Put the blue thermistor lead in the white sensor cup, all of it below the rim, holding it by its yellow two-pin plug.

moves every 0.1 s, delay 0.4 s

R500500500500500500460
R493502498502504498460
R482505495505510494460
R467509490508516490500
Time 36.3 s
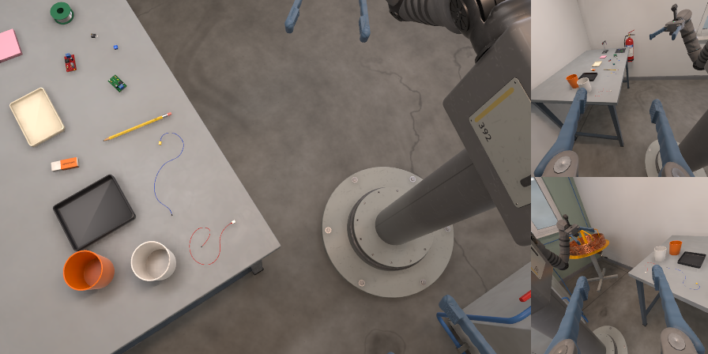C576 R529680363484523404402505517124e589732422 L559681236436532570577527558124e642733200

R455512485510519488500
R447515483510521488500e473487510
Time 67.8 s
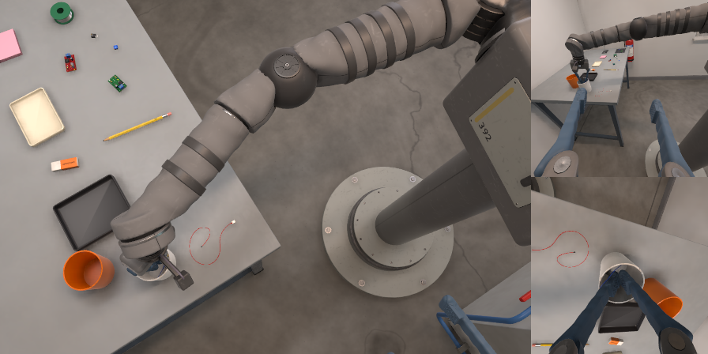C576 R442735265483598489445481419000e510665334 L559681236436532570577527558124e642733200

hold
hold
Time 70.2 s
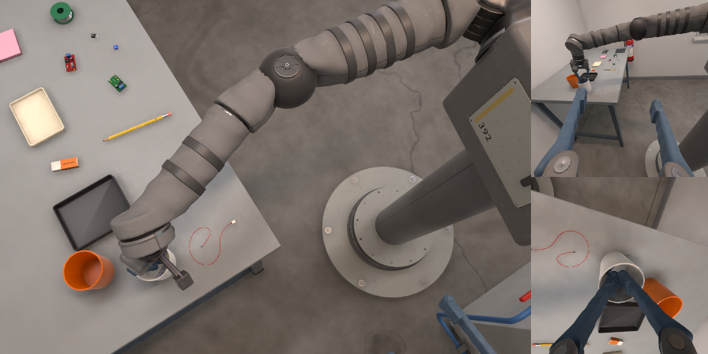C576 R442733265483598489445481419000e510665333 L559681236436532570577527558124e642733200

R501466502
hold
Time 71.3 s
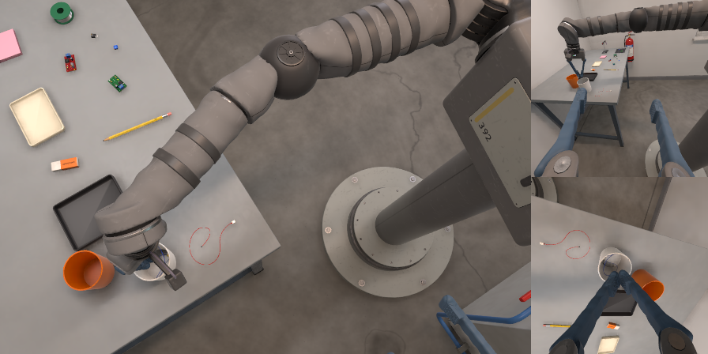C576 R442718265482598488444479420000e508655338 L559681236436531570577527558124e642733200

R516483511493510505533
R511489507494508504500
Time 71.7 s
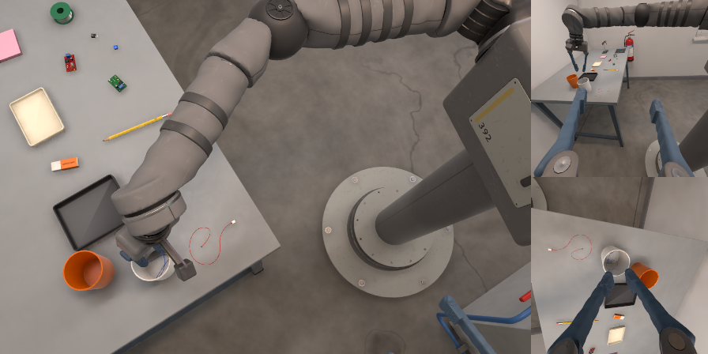C576 R448705269472594481437468429051e505651355 L559681236436531570577527558124e642733200

hold
hold
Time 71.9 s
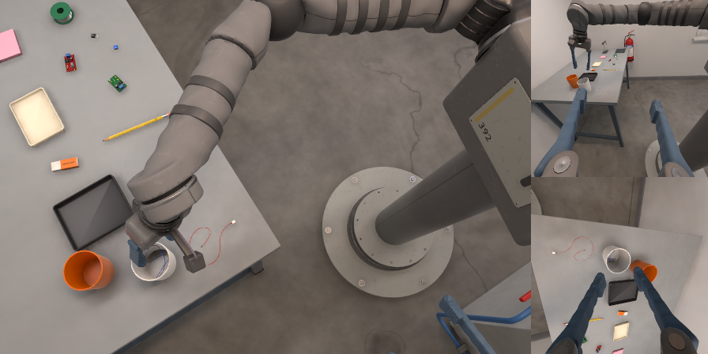C576 R450703270469593480435464433070e504651360 L559681236436531570577527558124e642733200

hold
hold
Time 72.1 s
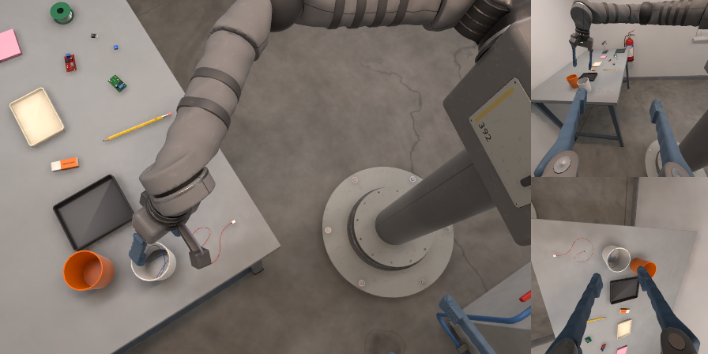C576 R451702271467592478433461436070e504651362 L559681236436531570577527558124e642733200

hold
hold
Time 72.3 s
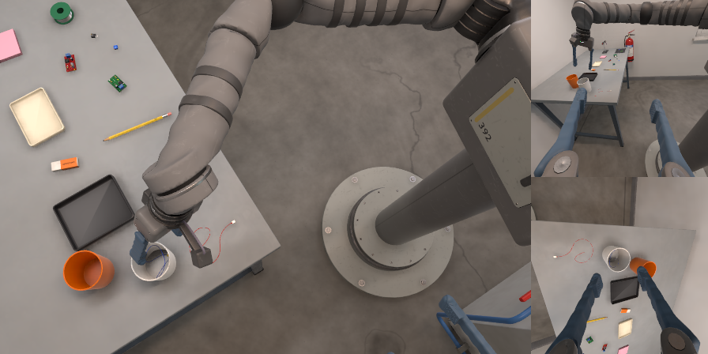C576 R452702271467592479433461436070e504651362 L559681236436531570577527558124e642733200

hold
hold
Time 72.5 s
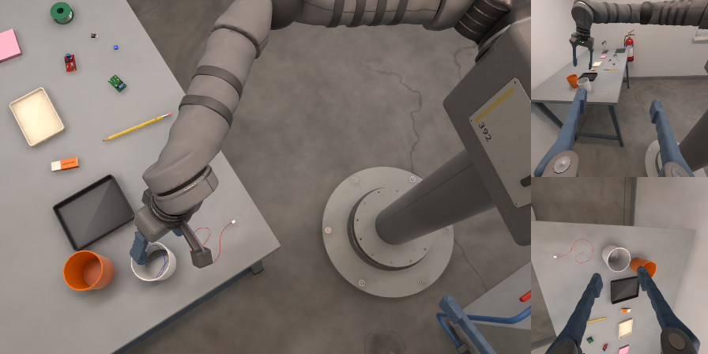C576 R451702271467592479433461437070e504651362 L559681236436531570577527558124e642733200

hold
hold
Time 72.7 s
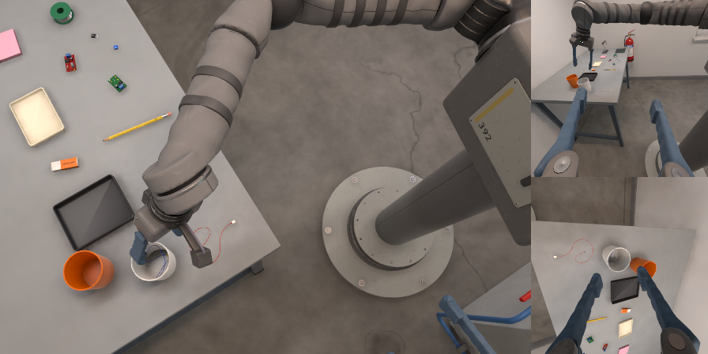C576 R451702271467592479433461437070e504651362 L559681236436532570577527558124e642733200

hold
hold
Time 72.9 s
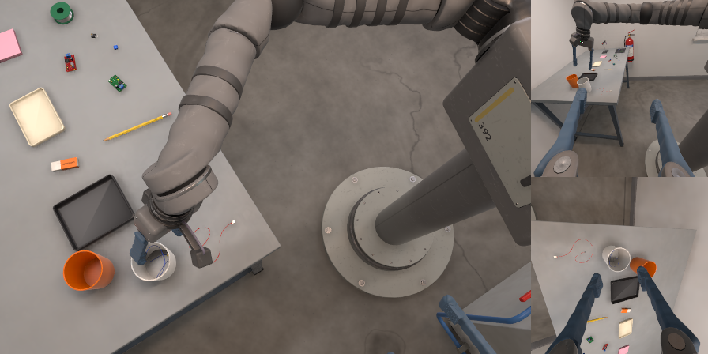C576 R451702271467592479433461437070e504651362 L559681236436532570577527558124e642733200

hold
hold
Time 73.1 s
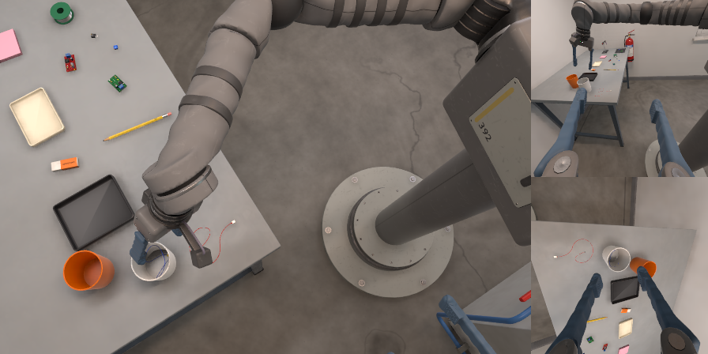C576 R451702271467592479433461436070e504651362 L559681236436532570577527558124e642733200

done
